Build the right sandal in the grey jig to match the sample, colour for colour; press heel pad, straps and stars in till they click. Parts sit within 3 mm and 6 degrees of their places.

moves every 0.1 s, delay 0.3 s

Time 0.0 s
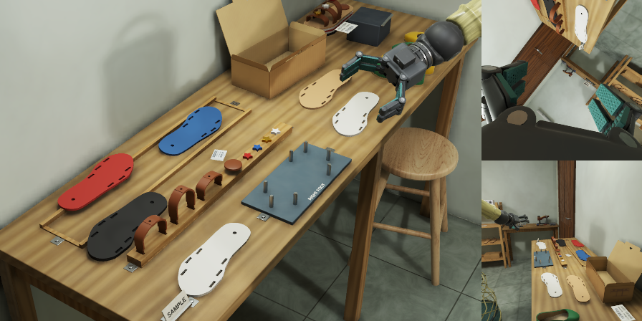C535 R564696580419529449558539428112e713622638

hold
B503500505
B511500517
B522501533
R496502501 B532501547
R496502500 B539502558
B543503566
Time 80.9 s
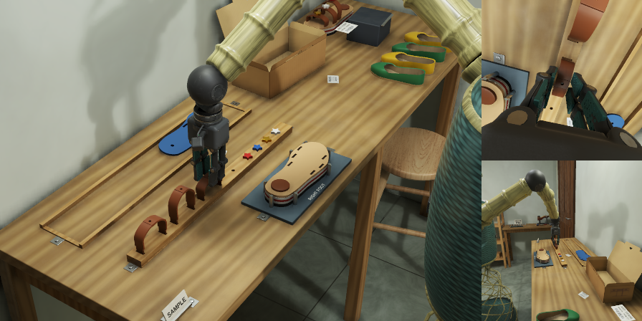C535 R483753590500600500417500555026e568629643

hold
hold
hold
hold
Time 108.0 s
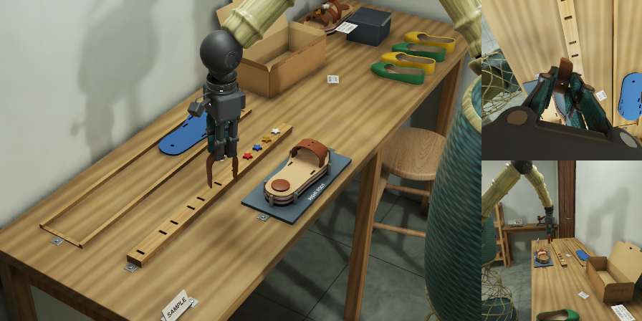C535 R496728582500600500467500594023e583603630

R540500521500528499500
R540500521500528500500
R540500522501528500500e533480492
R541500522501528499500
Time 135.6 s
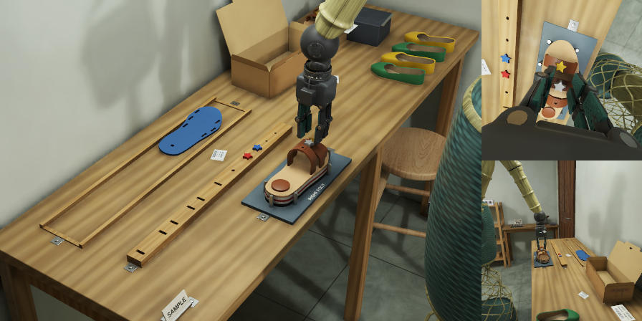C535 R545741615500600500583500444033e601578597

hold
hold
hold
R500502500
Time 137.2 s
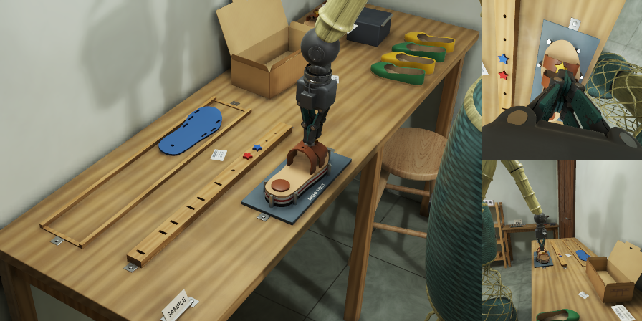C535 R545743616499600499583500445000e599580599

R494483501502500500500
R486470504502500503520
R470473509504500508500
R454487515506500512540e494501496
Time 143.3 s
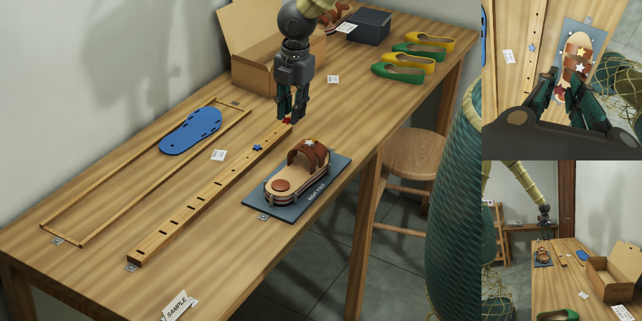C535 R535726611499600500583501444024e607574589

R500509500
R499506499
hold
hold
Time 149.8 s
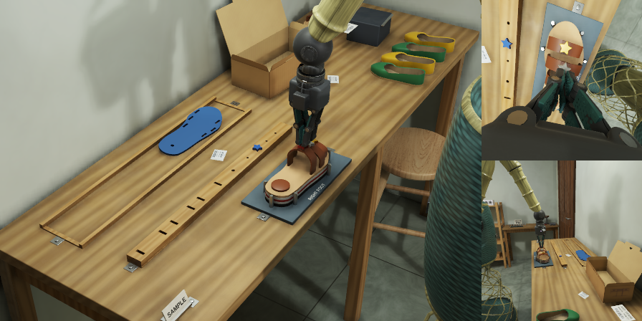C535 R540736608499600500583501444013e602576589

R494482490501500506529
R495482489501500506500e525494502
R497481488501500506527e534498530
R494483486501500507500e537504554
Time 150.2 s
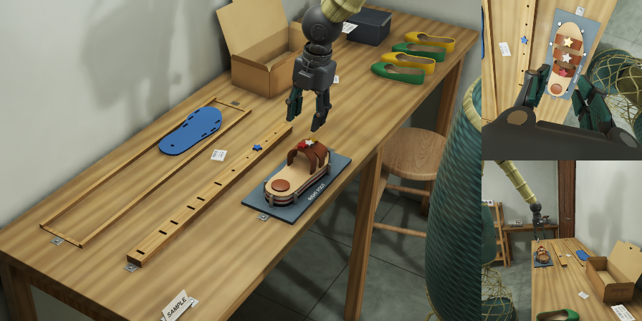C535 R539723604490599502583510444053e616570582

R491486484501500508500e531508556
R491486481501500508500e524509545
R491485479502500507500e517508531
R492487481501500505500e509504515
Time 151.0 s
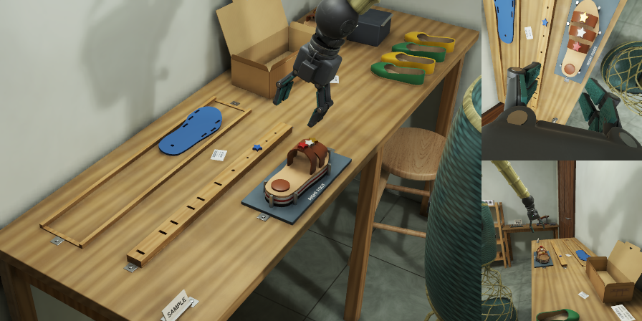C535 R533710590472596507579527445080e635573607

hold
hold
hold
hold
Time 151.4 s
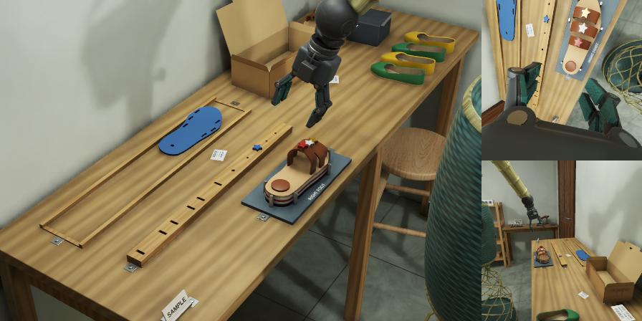C535 R532709590472596506579527445080e635573607

hold
hold
hold
hold
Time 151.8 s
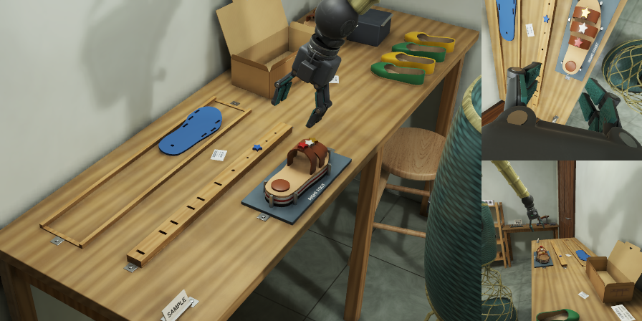C535 R532709590472596506579527445080e635573607

hold
hold
hold
hold
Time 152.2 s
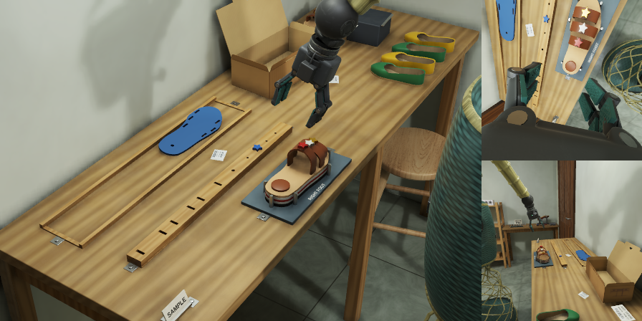C535 R532709590472596506579527445080e635573607

done
